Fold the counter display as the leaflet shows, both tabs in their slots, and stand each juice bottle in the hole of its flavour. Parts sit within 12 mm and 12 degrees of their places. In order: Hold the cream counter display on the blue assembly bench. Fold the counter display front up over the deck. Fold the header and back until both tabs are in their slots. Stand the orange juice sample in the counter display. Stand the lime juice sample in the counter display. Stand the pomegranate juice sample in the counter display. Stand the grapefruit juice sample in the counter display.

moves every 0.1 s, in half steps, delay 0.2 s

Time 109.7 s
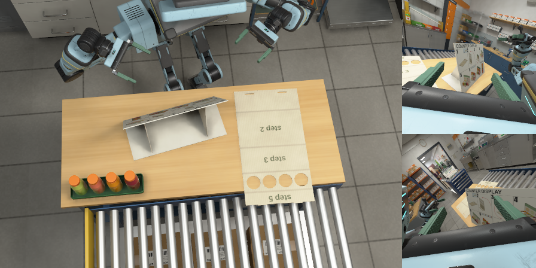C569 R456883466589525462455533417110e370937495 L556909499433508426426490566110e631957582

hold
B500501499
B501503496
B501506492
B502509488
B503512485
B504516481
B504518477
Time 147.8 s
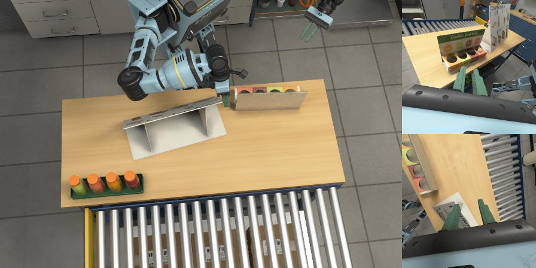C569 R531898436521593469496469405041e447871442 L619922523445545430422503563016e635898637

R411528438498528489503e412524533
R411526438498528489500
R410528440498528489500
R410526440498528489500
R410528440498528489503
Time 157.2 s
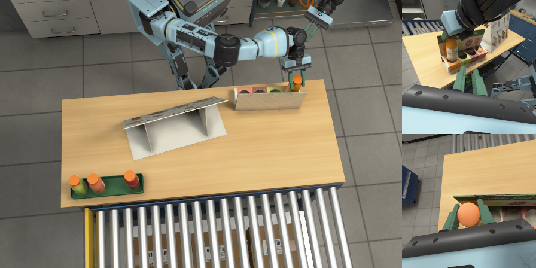C569 R610934470515576436403500477039e533874479 L619922523445545430422503563016e635898637

R501558503
R499542502500500500516
R500520500
R499508502
hold
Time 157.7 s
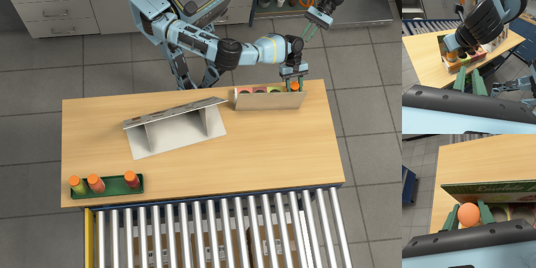C569 R610948470515575436403500477048e534882480 L619922523445545430422503563016e635898637

hold
hold
R498456511
R490416520
R460408510
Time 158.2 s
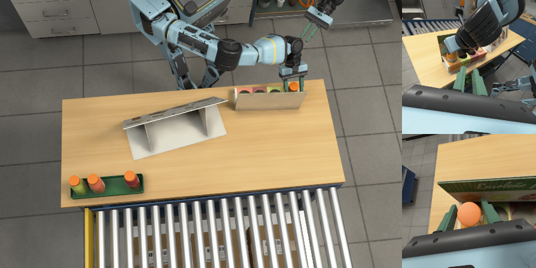C569 R610949471515576436403500477055e534883480 L619922523445545430422503563016e635898637

R430424498500502500500
R412436481
R404446471500502500500
R402454468
R400460466
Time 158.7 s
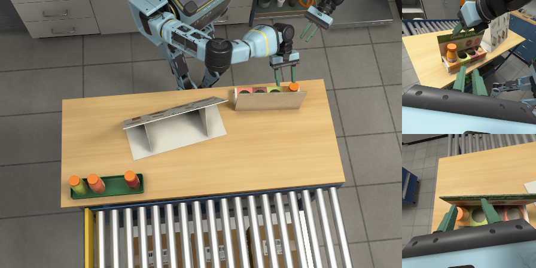C569 R595927471515575436403501477055e525867470 L619922523445545430422503563016e635898637

R399462465499504502500
R399462465
R398462463
R399464461e398476463
R400466459e394478469
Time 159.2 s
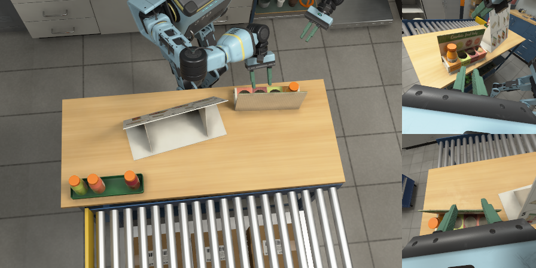C569 R567916462515575435402501479055e502858455 L619922523445545430422503563016e635898637

R400468456500504500500e390486474
R399472454e383498479
R401472450499502502500e378502486
R403478447501502503500e375514491
R404480445e374524500
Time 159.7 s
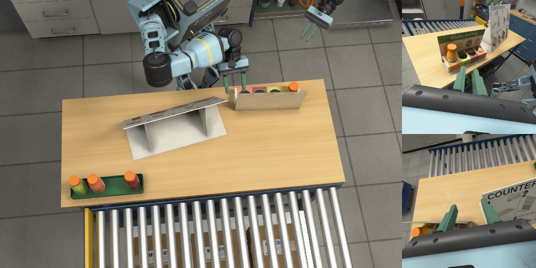C569 R540906451514575435402501480055e471853447 L619922523445545430422503563016e635897637

R403486444e376536508
R404490443499502502500e374544514
R404494443e384550525
R404500443499504502500
R403502444
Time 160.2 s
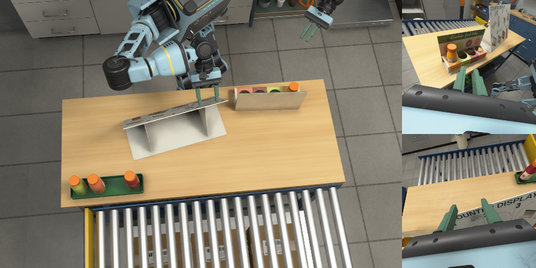C569 R513902436513575435402500481055e437861448 L619922523445545430422503563016e635897637

R401504443
R400508445
R401510448500502500500
R401510450
R401512450497502501500e447572563
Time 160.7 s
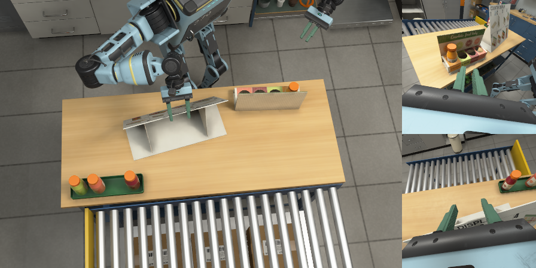C569 R486904421512575435402500482055e408880460 L619922523445545430422503563016e635897637

R400512452
R399514454500502500500
R397514457
R397516457e480546549
R398520458499502502500e486544543
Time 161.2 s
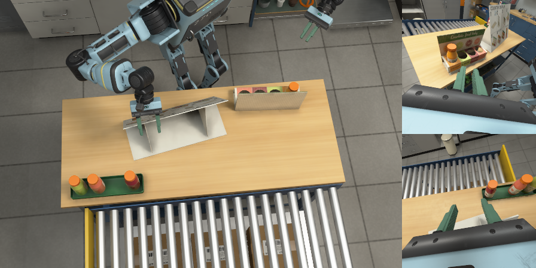C569 R459908408511575435401500484055e394898477 L619922523445545430422503563016e635898637

R401524458
R401526458498502499500
R400530459e492524531
R401532462e496524524
R402538463499502502500e497518519
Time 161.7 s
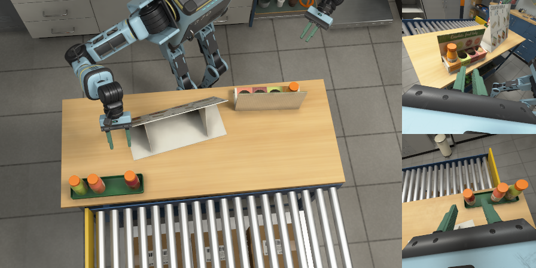C569 R431914397511575434401501485055e389908489 L619922523445545430422503563016e634897637

R405542463e498508511
R407548464500502500500e500510507
R407548464e502506501
R409552465e503502495
R409552465499502502500e505500489
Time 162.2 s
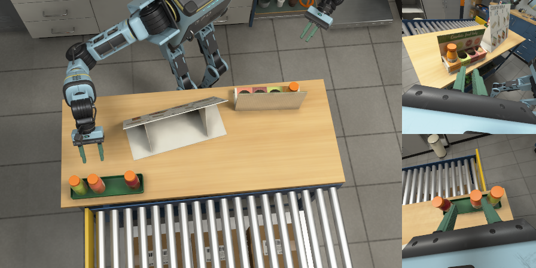C569 R405926387510575434401501486055e388912493 L619922523445545430422503563016e635898637

R416548467e504490483
R448530481e500488488
R483506494
hold
hold
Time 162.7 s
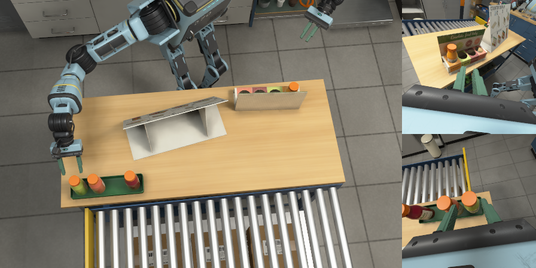C569 R385937379509575434401500487055e389911490 L619922523445545430422503563016e635898637

hold
hold
hold
hold
R502520482
R506542466
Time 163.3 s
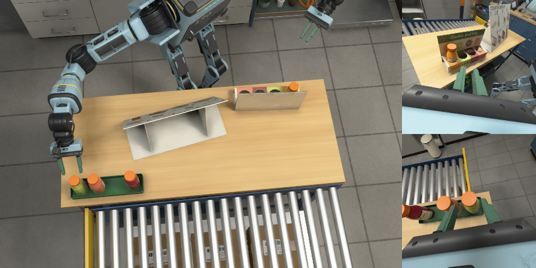C569 R385937379509574434401500487055e389911490 L619922523445545430422503563016e635898637

R507550457e509474468
R504546460e511476464
R503536469e511480472
R504528476e509480475
R503514488e504484486
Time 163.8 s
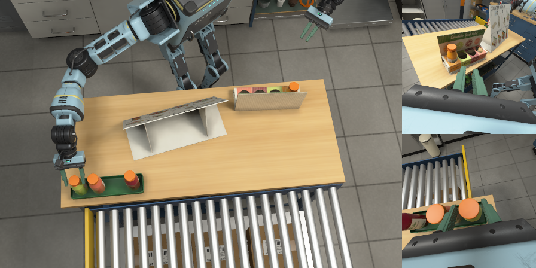C569 R386948370509575434401500487055e391907484 L619922523445545430422503563016e635897637

R500504496e502496497
hold
R500500500500500500460
R500500500500500500460
R500500500500500500460
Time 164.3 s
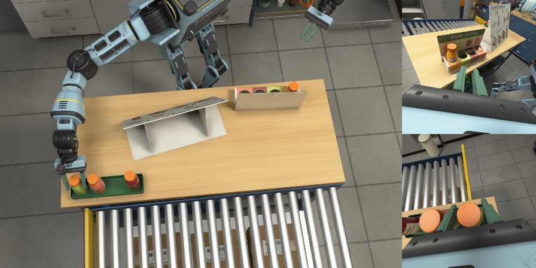C569 R386950368509574434401500487054e393904480 L619922523445545430422503563016e635898637

R500500500500500500490
R502500501500500500490
R502500501500500500490
R500500500
hold
hold
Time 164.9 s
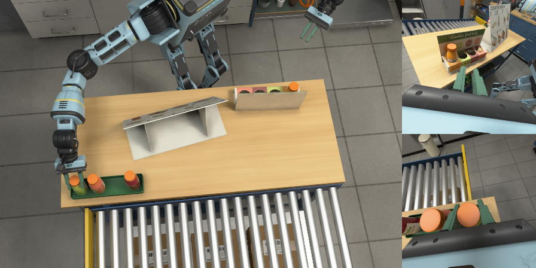C569 R387950368509574434401500487039e393904480 L619922523445545430422503563016e635898637

hold
hold
R501468503
R501432510
R505408532
R511398557e476506544
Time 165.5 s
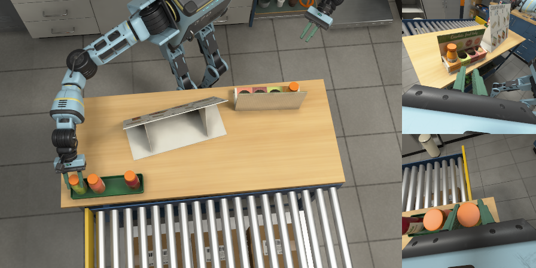C569 R386946368509574434401500487039e392904481 L619922523445545430422503563016e635898637

R529398566500498500500e480516549
R552408562
R574418555
R589420546498498499500
R599428538e502494494
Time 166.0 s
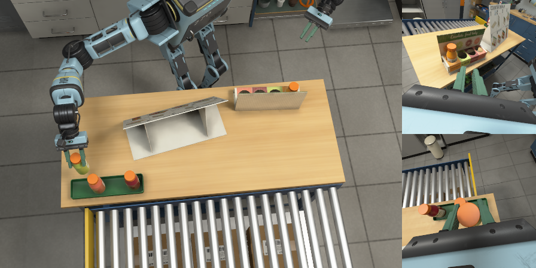C569 R395920383509575434401500486039e387904491 L619922523445545430422503563016e635898637

R605432530e507490478
R610434521e511480464
R613438521501498498500e515470455
R614440523e521468449
R612438525500498500500e526466445
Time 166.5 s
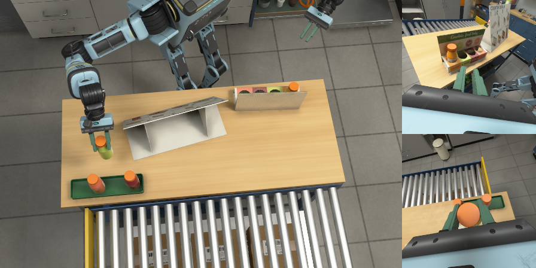C569 R422902392510574434401500486039e388901489 L619923523445545430422502563016e635897637

R610440528
R609442535500498500500
R607448545
R605452556500498500500
R601462565
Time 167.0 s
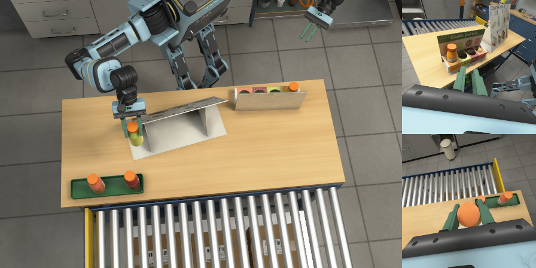C569 R452885400510575434401500484039e395891474 L619922523445545430422503563016e635898637

R599470571500498500500
R596480576
R594488582500498500500e554454461
R593498584e557448463
R593504584501498498500
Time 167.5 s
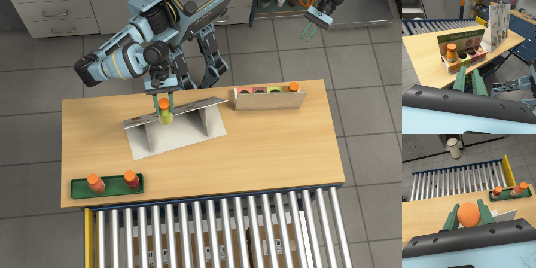C569 R479877419511574434401500483039e407879461 L619922523445545430422503563016e635898637

R594516582
R595522581500498500500e590440468
R599530576500498500500e592428479
R599536571e599426488
R600544567502498501500e611428498
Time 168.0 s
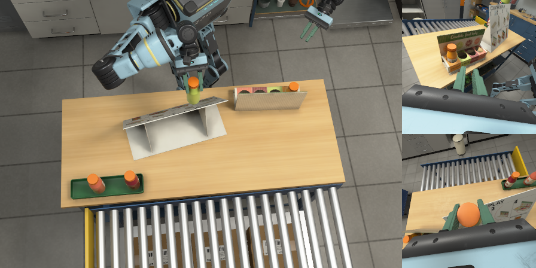C569 R505880441512574434402500482039e428864450 L619922523445545430422503563016e635898637

R599546564e619438503
R601548561501498498500e626454508
R602552559e629462517
R601552553500498500500e629470526
R601554551e629490529
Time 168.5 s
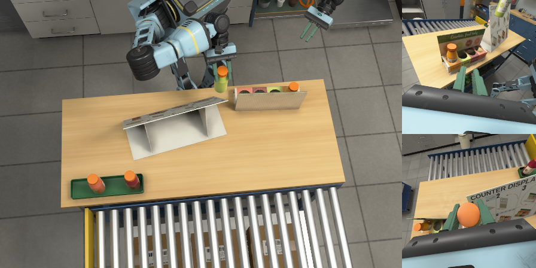C569 R532893459513574434402500481039e459847450 L619922523445545430422503563016e635898637

R602560545503498499500e624516525
R605564537e616528527
R604566527500498500500
R606566521
R605570511501498498500
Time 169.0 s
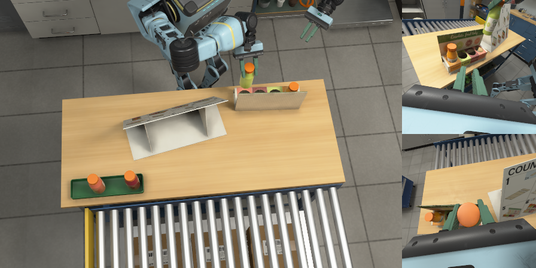C569 R560909470513574435402500480039e494846457 L619922523445545430422503563016e635898637

R603570500501496498500
R593566489
R582556484
R556538486
R533520490
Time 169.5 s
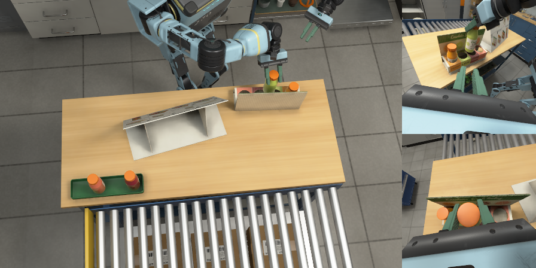C569 R587928472515574435402500478039e518861466 L619922523445545430422503563016e635898637

R514506493
hold
hold
hold
hold
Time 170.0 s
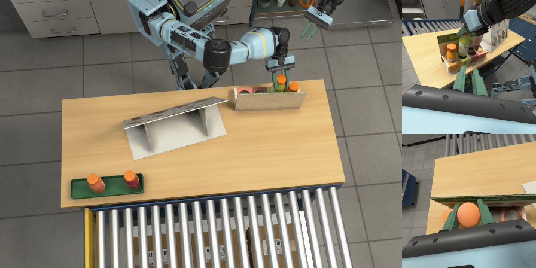C569 R593932470515574435403500478039e523866469 L619922523445545430422503563016e635898637

R499516497
R499536497
R501558498e511526505
R500568500
R499560502
R500546500500500500516
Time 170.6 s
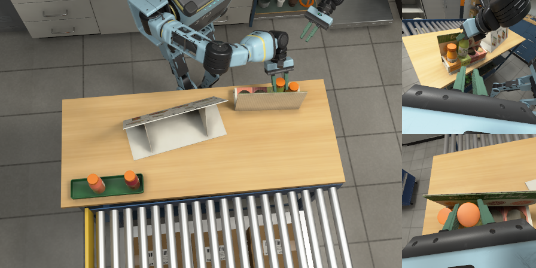C569 R593940469515574435402500478039e524870469 L619922523445545430422503563016e635898637

R500522500
hold
R499502502
hold
hold
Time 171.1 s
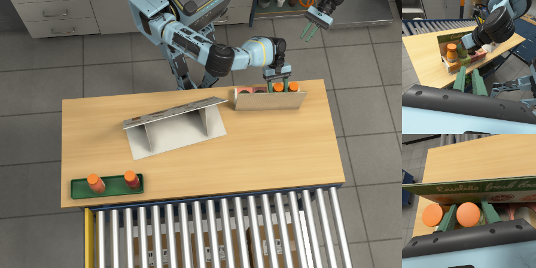C569 R593950469515574434402500478055e526876470 L619922523445545430422503563016e635898637

hold
R498456511
R491414518
R472400506502496501500
R450414485503494502500
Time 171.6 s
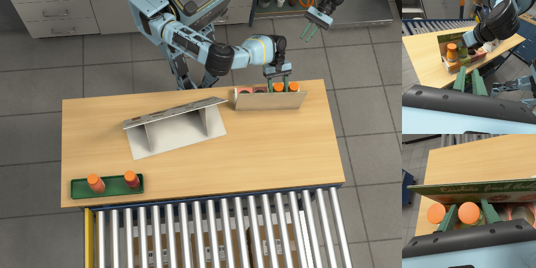C569 R593944471515574435403500478055e526874470 L619922523445545430422503563016e635898637

R436428459503494502500e426444452
R429442440505494503500e410450447
R430454428505496503500
R430462424503496502500
R428468423503494502500
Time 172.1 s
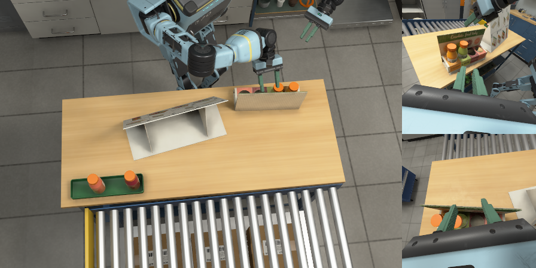C569 R578923462517577438404500472055e509858460 L619922523445545430422503563016e635898637

R427472422503494502500e394488462
R425476421502496501500e394494469
R423480424503496502500e392500475
R418486428503496502500
R415490429502494501500
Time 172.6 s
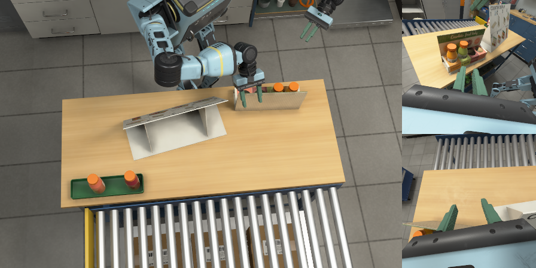C569 R557915441519579441405499468055e480855448 L619922523445545430422503563016e635898637

R413498432503494502500
R411498435502496504500e394526503
R409502439502496504500e392528509
R407506442502494501500e395538515
R404510443502496501500e396544521
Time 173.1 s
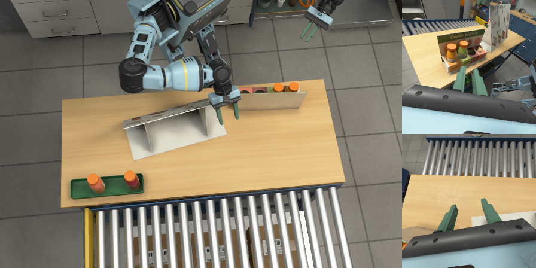C569 R534914423521581445407498463055e449860445 L619922523445545430422503563016e635898637

R403512444503496502500e403548528
R404512445503494502500e413548532
R403514447503494502500
R403514447502496501500
R404518450503496502500
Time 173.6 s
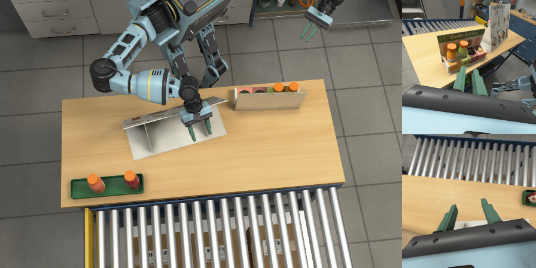C569 R507917408523583449410499457055e422872451 L619922523445545430422503563016e635898637

R403518451503494502500
R402520453502494501500
R401524455502494501500
R401524458503494502500
R400526459503496502500e474534533
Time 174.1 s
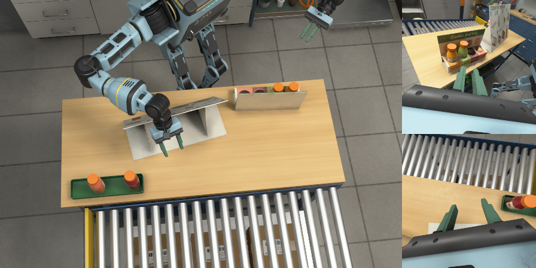C569 R480922395525584452412499453055e405886462 L619922523445545430422503563016e635897637

R401528462502496501500e475534531
R400530466502494501500e480530527
R397528472503494502500e484526525
R395530478503494502500e485524524
R404528483502494501500e487518520
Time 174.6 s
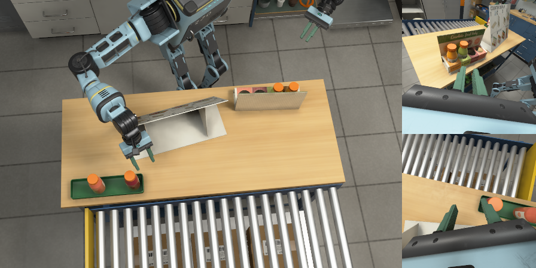C569 R453930385527586456414500448055e397895471 L619922523445545430422503563016e635898637

R441520493e492510512
R481504497e498502503
Re501500498
hold
hold
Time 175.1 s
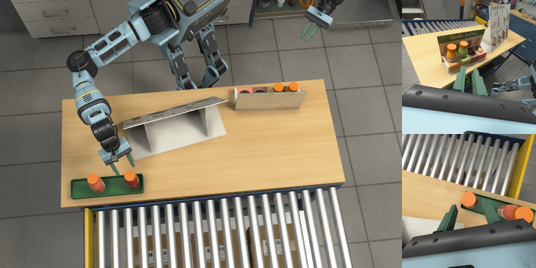C569 R436935382528586458416500445055e394899476 L619922523445545430422503563016e635898637

hold
R514532485500490500500
R527564470500482500500
R526568467500486500500
R521554475500492500500
R510530488
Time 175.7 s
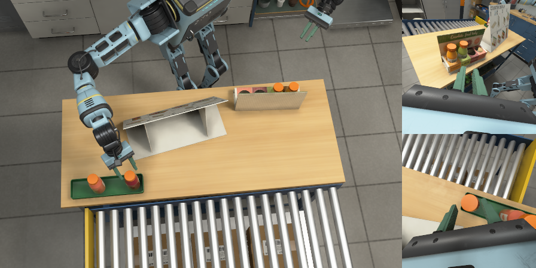C569 R439942379530587460420500440055e396896473 L619922523445545430422503563016e635898637

R502510497
hold
R500500500500500500460
R500500500500500500460
R500500500500500500460
